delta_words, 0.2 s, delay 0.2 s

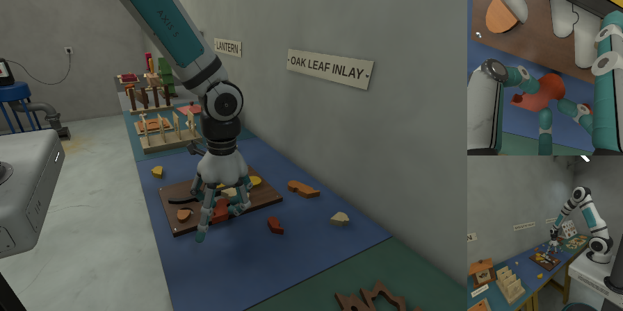R -25 377 444, 0 100 -1, 99 0 -12, 32, tips 0 -24 133, 97 -31 142, 14 20 133, -13 20 133, -97 -32 142. Base. Camera 439, 0 48 88, 100 1 0

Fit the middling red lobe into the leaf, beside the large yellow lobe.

R left 32 up 1 away 95 ccw 1 close 15t500505497i505498496m500496499r499495498l495498496 B500500500
